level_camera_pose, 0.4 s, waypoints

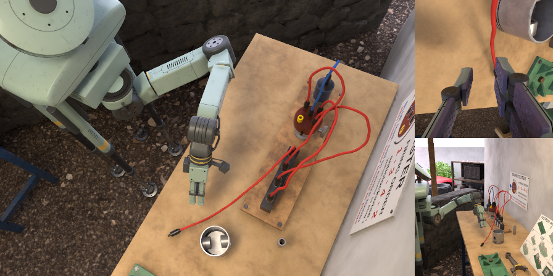R -148 1032 240, -17 84 -52, -4 -53 -85, 27. Camera 1145, -10 92 38, 99 11 0
R463758310483584448496447415027

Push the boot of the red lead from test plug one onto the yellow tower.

R440769291460582459522465409027
